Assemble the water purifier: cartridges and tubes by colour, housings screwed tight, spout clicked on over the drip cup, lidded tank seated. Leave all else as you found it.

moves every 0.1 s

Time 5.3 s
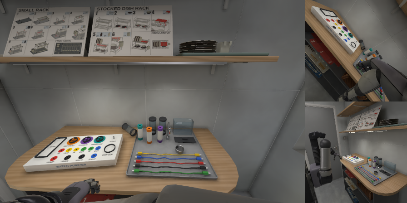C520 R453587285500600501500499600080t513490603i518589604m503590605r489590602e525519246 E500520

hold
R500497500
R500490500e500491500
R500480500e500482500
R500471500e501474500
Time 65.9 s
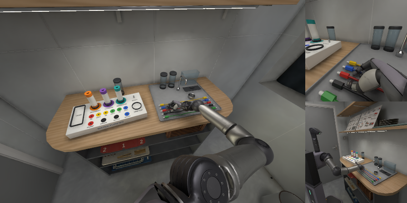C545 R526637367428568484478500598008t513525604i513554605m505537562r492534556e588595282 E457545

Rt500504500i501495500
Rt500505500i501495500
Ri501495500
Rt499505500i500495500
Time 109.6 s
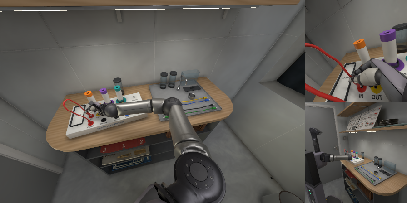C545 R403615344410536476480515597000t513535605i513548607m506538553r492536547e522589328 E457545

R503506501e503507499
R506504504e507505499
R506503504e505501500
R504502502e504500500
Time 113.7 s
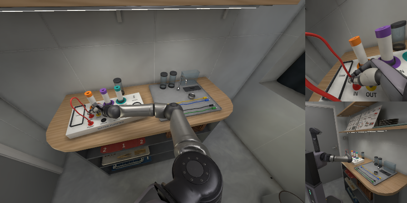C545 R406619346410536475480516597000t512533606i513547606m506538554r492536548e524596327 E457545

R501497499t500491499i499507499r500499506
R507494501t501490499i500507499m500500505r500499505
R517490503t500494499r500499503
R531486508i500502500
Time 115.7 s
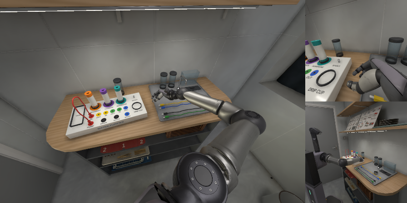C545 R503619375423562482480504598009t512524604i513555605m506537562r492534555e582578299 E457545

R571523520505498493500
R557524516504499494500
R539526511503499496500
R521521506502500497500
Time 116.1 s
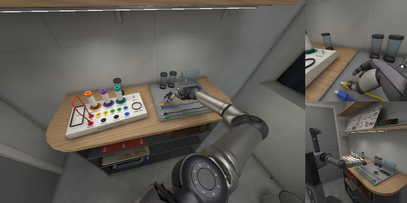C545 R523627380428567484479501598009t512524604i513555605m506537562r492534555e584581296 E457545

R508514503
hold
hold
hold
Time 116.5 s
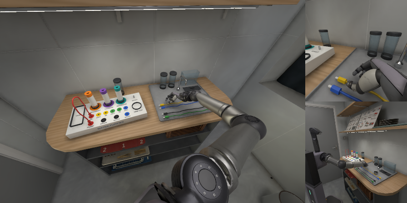C545 R525631381429568484479500598009t512524604i513555605m506537562r492534555e583582297 E457545

R499499499
R499500499
R497506498500499500500
R494513498
R493517498500499501500
R493517498500499501500
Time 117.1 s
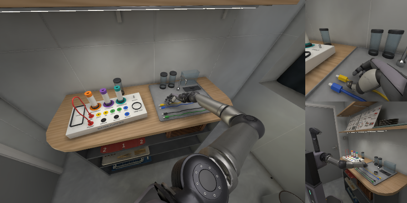C545 R524634381429568484478500598009t512524604i513555605m506537562r492534555e583582298 E457545

R495511498
hold
R498501499
Rt500503500i500496500
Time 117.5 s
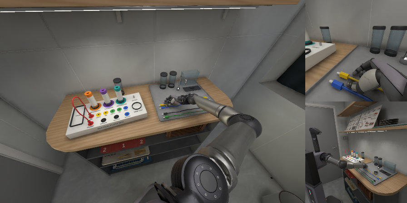C545 R523637380428568483477500597009t512524604i513555605m506537562r492534555e582583299 E457545

Rt500504500i500495500
Ri500495500
Rt500504500i500494500
Rt500503500i501495500
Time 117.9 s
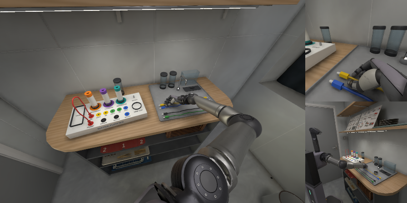C545 R523637380428568483477500597003t513528604i513549606m506537562r492534555e582583299 E457545

Rt500503500i501494500
Rt500504500i501494499
Ri501494498
Rt500505500i501494498
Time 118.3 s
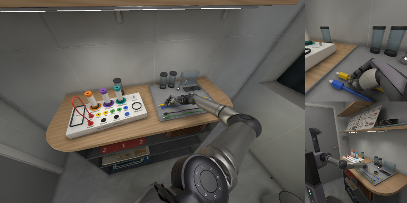C545 R523637380428568483477500597000t513530605i514545606m506537562r492534555e582583299 E457545

Rt500505500
Rt500506500i500495499
Rt500504499i500498499
Rt502521491i503480491m500500499r500500499
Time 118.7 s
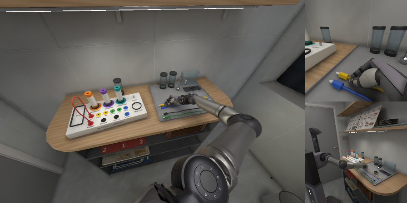C545 R523637381428568483477500597000t512532606i514545606m506537562r492534555e582583299 E457545

Rt505536479i508465478m500500497r500500497
Rt507544468i510457465
Rm500500497
Rm500500497r500500498
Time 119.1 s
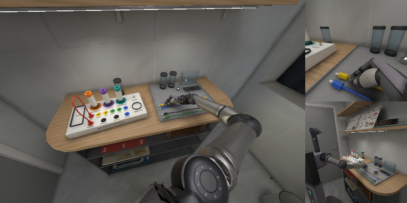C545 R523637380428568483477500597000t513534605i514543606m506537559r492534553e582583299 E457545

Rr500500498
Rm500500497r500500498
Rr500500498
Rm500500498r500500498
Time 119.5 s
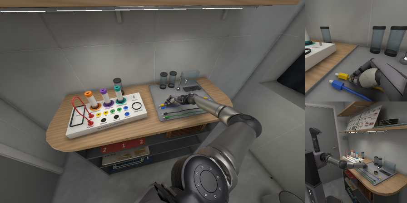C545 R523637380428568483477500597000t513534605i514543606m506537555r492534549e582583299 E457545

Rm500500498r500501498
Rm500500498r500501498
R498500500m500501498
Rr500501499
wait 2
R497489499r500501499
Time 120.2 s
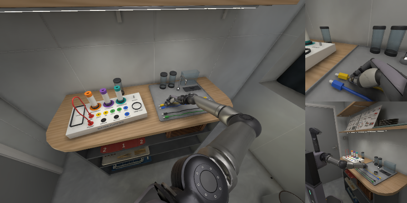C545 R523637381428568483477500597000t513534605i514543606m506538553r492536547e582583299 E457545

R493477498502498499500
R480463494508493498500
R465456490516487497500
R450452485523481496500i510458465
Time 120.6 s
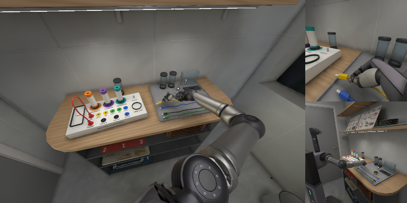C545 R516627379431571484469491595000t513534605i514543606m506538553r492536546e583582298 E457545

R440452483527477496500
R435453481529475496500
R433453481530474496500
R432455480531474495500
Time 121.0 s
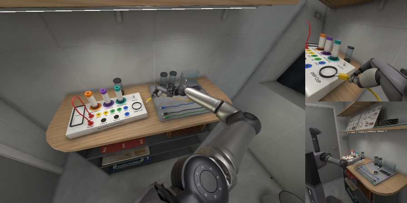C545 R497612374438578490444466576000t513534605i514543606m506538553r492536546e581581300 E457545

R431456480532474494500
R429460478533474492500
R428463477535474490500
R427469476536475489500
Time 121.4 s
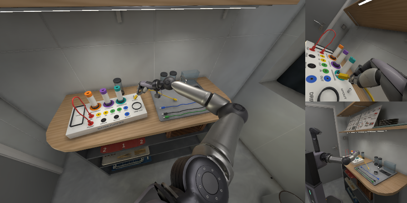C545 R475600367447585504423450540000t513534605i514543606m506538553r492536546e574578309 E457545

R426475476537477487500
R426481476538479486500e458484531
R427487476539480485500
R428492476540481484500
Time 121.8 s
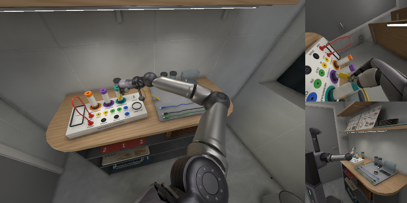C545 R452594361457586528410456500000t513534605i514543606m506538553r492536546e561572319 E457545

R429496476540483483500
R430498476540484483500
R431503476540484483500
R433512477540485483500e436484511
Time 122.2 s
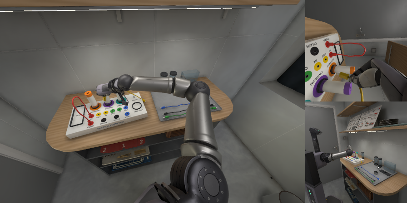C545 R430593355465574557407481468000t513534605i514543606m506538553r492536546e542565326 E457545

R439524479537486484500i510459466e436495508
R454539484528489488500
R471549490518493493500
R487547495
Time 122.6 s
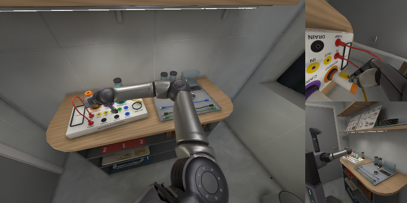C545 R416605351466559573411504455000t513534605i514543606m506538553r492536546e525565328 E457545

R496538497
R499522498
R500511498
hold
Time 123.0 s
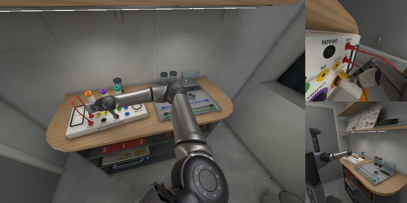C545 R415613351466558574411505455000t513534605i514543606m506538553r492536546e523570329 E457545

Ri510459466
R500500499
hold
hold
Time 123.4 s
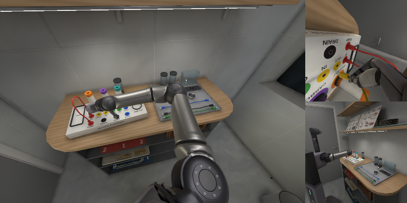C545 R415613351466558574411505455000t513534605i514543606m506538553r492536546e523570329 E457545

hold
hold
hold
R501498498
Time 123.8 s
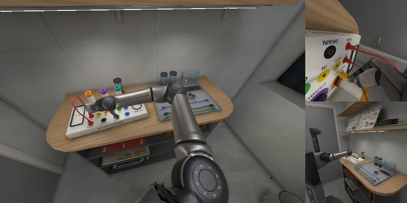C545 R415613351466558574411505455000t513534605i514543606m506538553r492536546e523570329 E457545

hold
hold
Ri510459466
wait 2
R500500494
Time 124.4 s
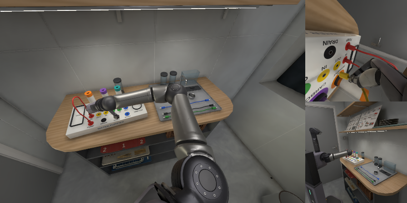C545 R415613351466558574411505455000t513534605i514543606m506538553r492536546e523570329 E457545

R500501489
R500503484
R500504484
R500504488
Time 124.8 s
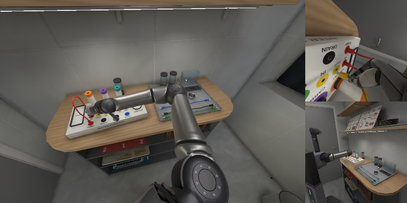C545 R415614347466558574411505455000t513534605i514543606m506538553r492536546e523571329 E457545

R500503493
R499503496
R499504498i510459466
R498503501
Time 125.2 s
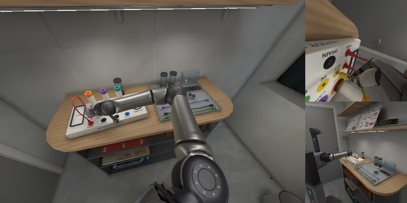C545 R415615345465558574411505455000t513534605i514543606m506538553r492536546e523572329 E457545

R498502504
R497503507
R497503508
hold
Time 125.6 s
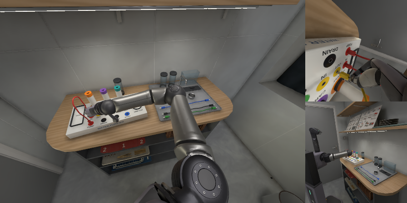C545 R414615347465557574411505455000t513534605i514543605m506538553r492536546e522572329 E457545

R499503504500500499500
hold
hold
R499503500
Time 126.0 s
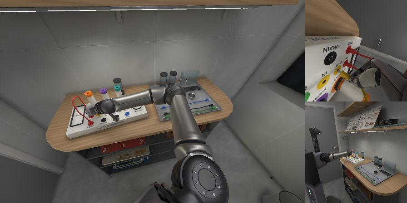C545 R414615348465557574411505455000t513534605i514543605m506538553r492536546e522571329 E457545

hold
hold
R499500500
R499496499
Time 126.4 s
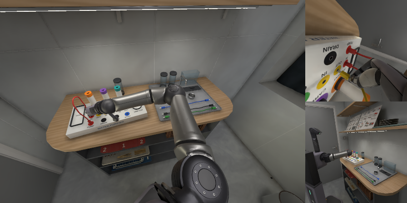C545 R414615348465557574411505455000t513534605i514543605m506538553r492536546e522571329 E457545

R499495499
R499495499i510459466
hold
R500497499
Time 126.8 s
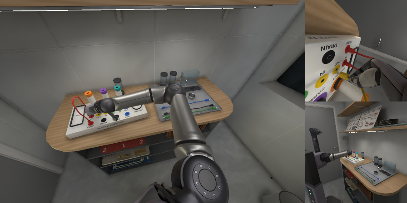C545 R414614348466558574411505455000t513534605i514543606m506538553r492536546e522570329 E457545

hold
hold
hold
hold
